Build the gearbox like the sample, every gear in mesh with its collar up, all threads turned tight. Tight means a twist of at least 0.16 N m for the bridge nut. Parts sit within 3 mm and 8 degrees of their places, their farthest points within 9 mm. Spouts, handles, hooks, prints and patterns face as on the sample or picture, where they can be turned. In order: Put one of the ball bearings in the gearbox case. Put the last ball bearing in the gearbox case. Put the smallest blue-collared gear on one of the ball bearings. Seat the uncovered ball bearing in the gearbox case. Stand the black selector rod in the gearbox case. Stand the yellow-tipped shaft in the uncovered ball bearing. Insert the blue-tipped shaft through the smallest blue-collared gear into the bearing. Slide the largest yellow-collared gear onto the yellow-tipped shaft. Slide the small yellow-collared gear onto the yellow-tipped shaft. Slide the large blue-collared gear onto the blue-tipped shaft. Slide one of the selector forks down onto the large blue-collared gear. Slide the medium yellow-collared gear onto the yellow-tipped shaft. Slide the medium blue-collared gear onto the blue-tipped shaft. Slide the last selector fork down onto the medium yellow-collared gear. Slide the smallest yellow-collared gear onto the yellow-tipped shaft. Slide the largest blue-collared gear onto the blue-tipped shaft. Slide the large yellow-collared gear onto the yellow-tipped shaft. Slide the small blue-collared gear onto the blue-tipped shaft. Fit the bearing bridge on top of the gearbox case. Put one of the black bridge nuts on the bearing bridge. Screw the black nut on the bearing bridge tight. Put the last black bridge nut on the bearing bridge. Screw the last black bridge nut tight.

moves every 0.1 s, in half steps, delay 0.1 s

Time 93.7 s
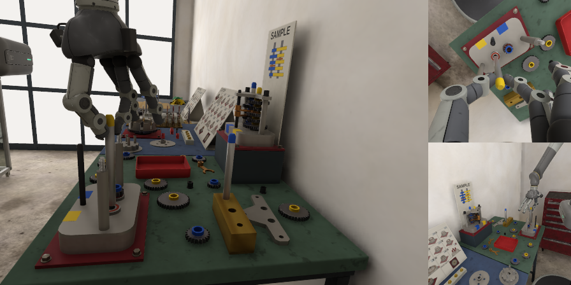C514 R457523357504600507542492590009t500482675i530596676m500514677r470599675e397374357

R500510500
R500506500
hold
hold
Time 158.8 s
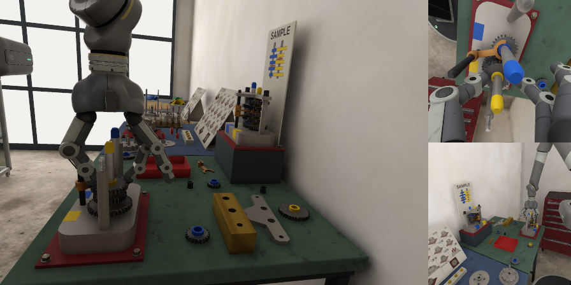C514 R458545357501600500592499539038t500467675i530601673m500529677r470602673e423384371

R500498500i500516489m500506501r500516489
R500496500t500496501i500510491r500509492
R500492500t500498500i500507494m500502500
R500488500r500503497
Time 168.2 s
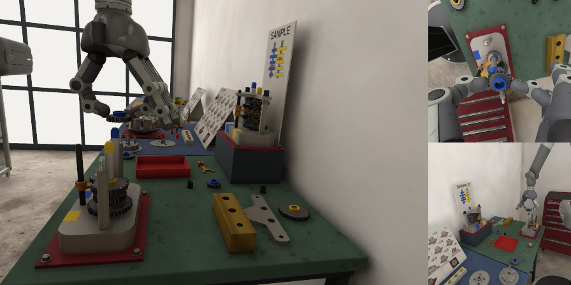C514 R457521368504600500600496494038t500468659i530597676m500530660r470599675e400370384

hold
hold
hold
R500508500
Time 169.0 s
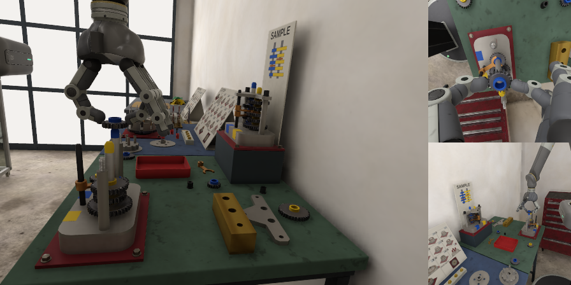C514 R455525370503600500600497499038t500468659i530597676m500530660r470599675e403372384

R498524500
R500538500
R500554500
R500568500
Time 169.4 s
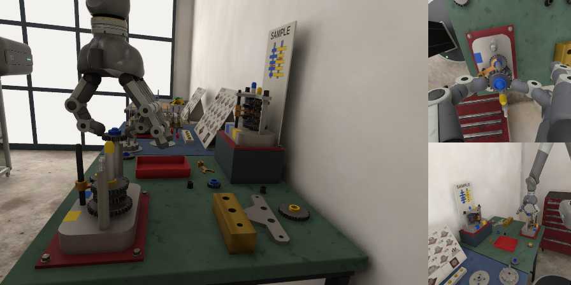C514 R455532370503600500600497498038t500468659i530597676m500530660r470599675e410375383

R498574500
R498560500
R500538500
R500522500
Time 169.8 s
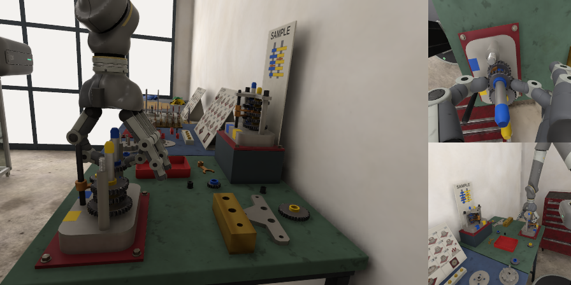C514 R455547369503600500600497498038t500468659i530597676m500530660r470599675e424384379

R498512500
R500504500
hold
hold
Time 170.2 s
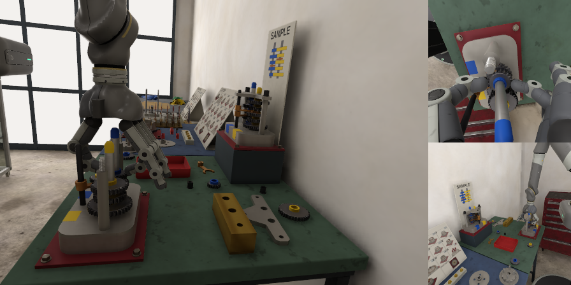C514 R455550369503600500600497498038t500468659i530597676m500530660r470599675e427386378

R500500500
hold
hold
hold
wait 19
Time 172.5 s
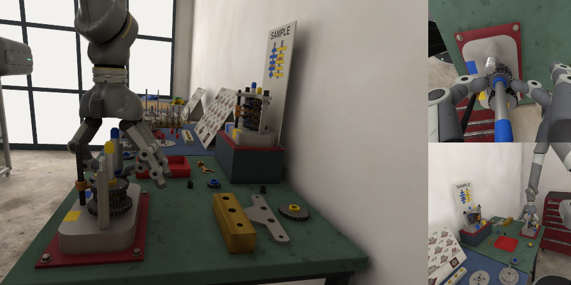C514 R455550370503600500600497498038t500468659i530597676m500530660r470599675e427386377

hold
hold
hold
hold
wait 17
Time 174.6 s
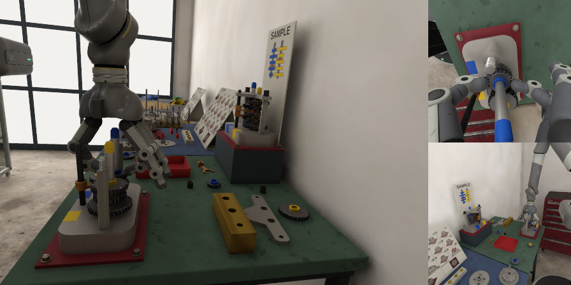C514 R455550370503600500600497498038t500468659i530597676m500530660r470599675e427386377

hold
hold
hold
hold
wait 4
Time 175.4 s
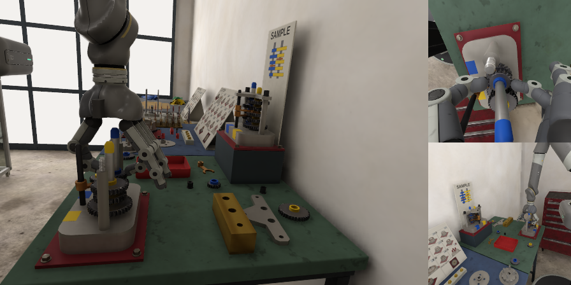C514 R455550370503600500600497498038t500468659i530597676m500530660r470599675e427386377

hold
hold
hold
hold
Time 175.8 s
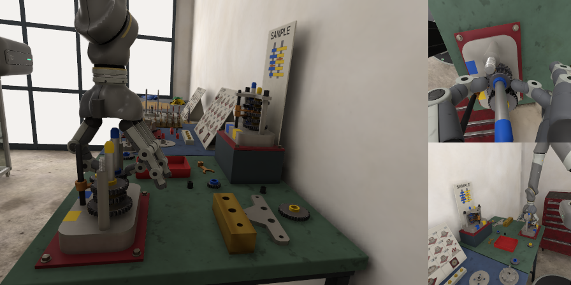C514 R455550370503600500600497498038t500468659i530597676m500530660r470599675e427386377

hold
Rt500508496i500500499m500488495r500499500
Rt500503499i500500499m500496499
R500498500t500499500i500501500m500501500r500501500
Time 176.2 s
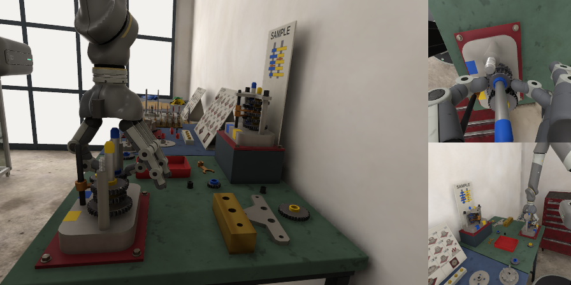C514 R455550370503600500600497498038t500468659i530596676m500530660r470598675e427386377

Rt500497500i500501500m500502500r500501500
R500498500t500496500m500504500
R500496500t500493502i500505497m500506502r500505497
R500490500t500495502i500515491r500514492
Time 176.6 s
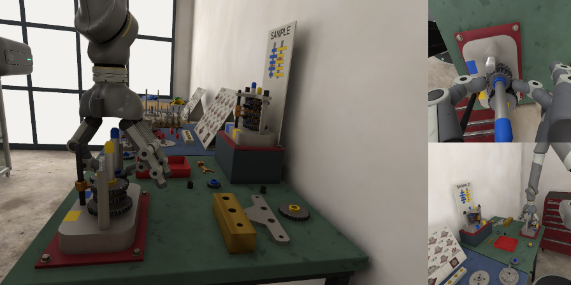C514 R455550369503600500600497498043t500466659i530598676m500532661r470599675e427386378

R500484500t500497501i500516490r500519487
R500480500i500516489m500501500r500517488
R498482500i500514489r500510492
R500490500i500511491r500509493
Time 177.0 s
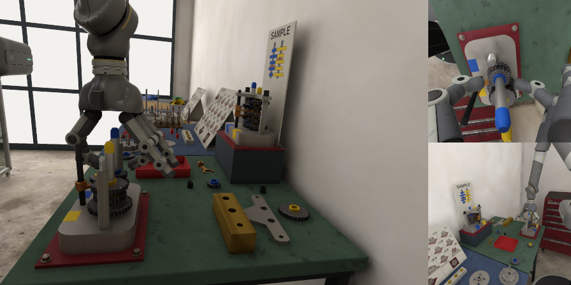C514 R455546370503600500600496498050t500462660i530615665m500536662r470616665e424383379

hold
R500500500i500504497r500504496
Rr500504496
Rr500504496
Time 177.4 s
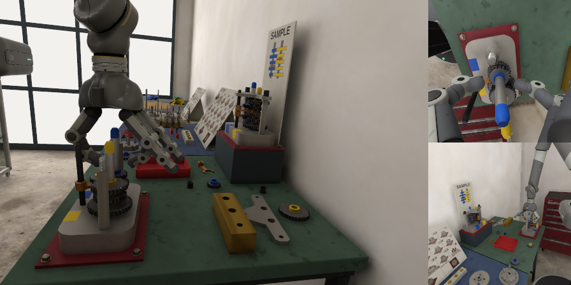C514 R455546370503600500600497498050t500462660i530625657m500536662r470621660e423383379

Rt500493506m500507506r500505496
Rt500479515m500524515
Rt500458518m500537517
Rt500457512m500541511r500501499
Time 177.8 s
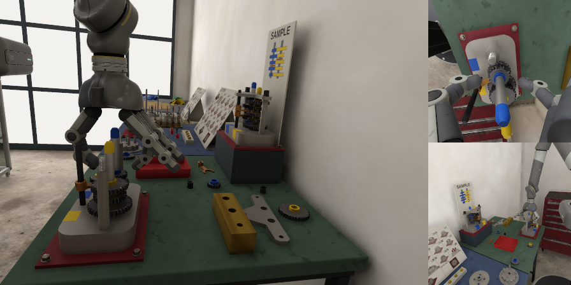C514 R455546370503600500600497498076t500451670i530625657m500551673r470624657e423383379

Rt500468503
Rt500483498m500519498
Rt500490497
Rm500505499
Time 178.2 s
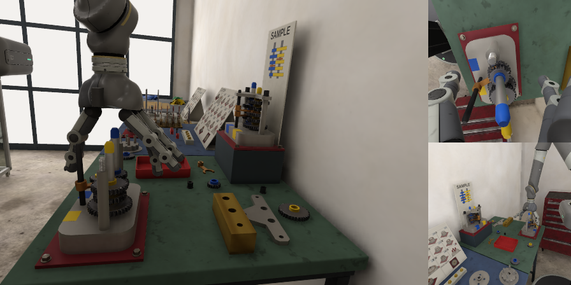C514 R455546370503600500600497498152t500412677i530625657m500587679r470625657e423383379

R500498500t500501499m500496500
R500492500t500511499m500488500
R500484500t500511500
R500468500t500511499m500490499
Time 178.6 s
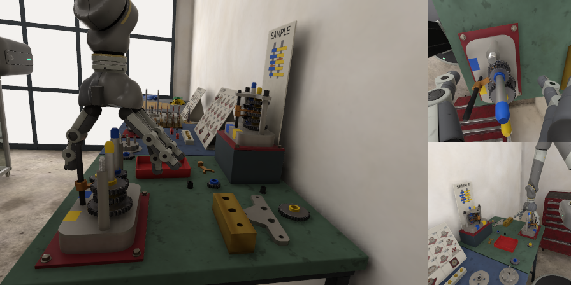C514 R455544370503600500600497498143t500416676i530625657m500582679r470625657e422382379

R500452500t500508500m500489500
R500438500t500507500m500488500
R500426500t500506500m500488500
R500422502t500506500m500489500
